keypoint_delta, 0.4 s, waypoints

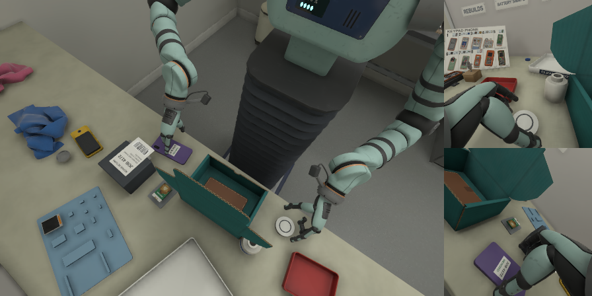R -113 579 330, 3 100 -2, -45 0 -89, 53, tips 13 -6 104, 12 85 105, 5 36 62. L 221 595 92, -64 76 -4, -6 0 100, 48, tips 13 2 104, 13 -81 106, 6 -36 62. Base. Camera 638, 5 88 47, 100 -6 0

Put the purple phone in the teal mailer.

R498520497500501500500500500t499500500i500501500m500500500 L500500500499499505500499496t500500500i500501499m500500500 B501500500
